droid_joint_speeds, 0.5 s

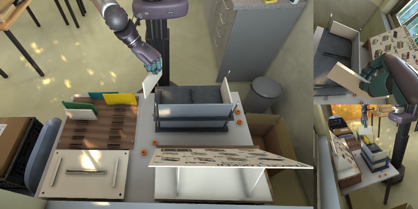R joints 65 70 76 107 -49 41 -42, 503 7 379, 0 0 -100, 43 90 0, 3, tips 15 38 125, 24 56 125, 6 56 126, -10 42 56, -22 42 51. Torso joints 929. Base. Camera 1056 71 917, -57 -6 -82, -3 100 -6

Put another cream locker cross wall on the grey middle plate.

[-0.55, 0.16, 0.01, -0.14, -0.03, 0.15, -0.22, 1.00, 0.000, 0.000, 0.000, 0.000, 0.000, 0.000, 0.000, 0.000, 0.000, 0.000, 0.000, 0.000, 0.000, 0.000, 0.000, -0.001, 0.000, 0.000, 0.000]
